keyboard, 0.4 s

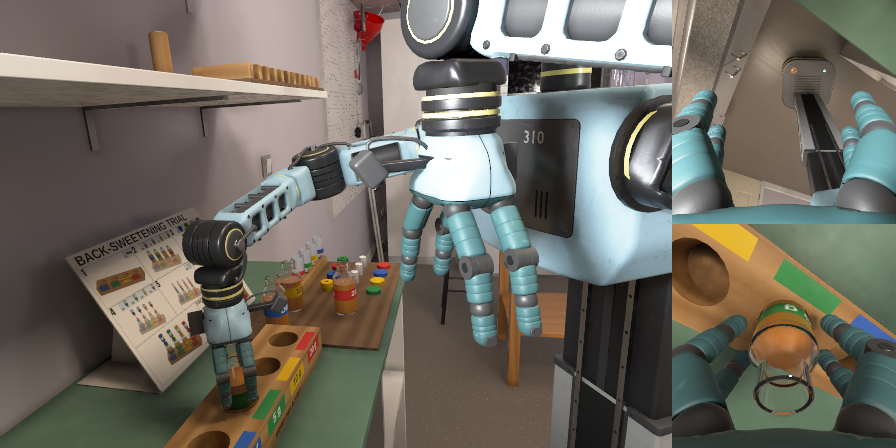R -178 387 589, 1 100 1, 33 0 -95, 62, tips 19 -39 131, 19 39 131, -19 39 131, -19 -39 131. L 97 154 351, 0 100 0, -26 0 96, 112, tips 19 66 131, 19 -66 131, -19 -66 131, -19 66 131. Base. Camera 485, -2 25 97, 100 6 0

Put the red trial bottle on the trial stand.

R> d9 r61 w12 x1
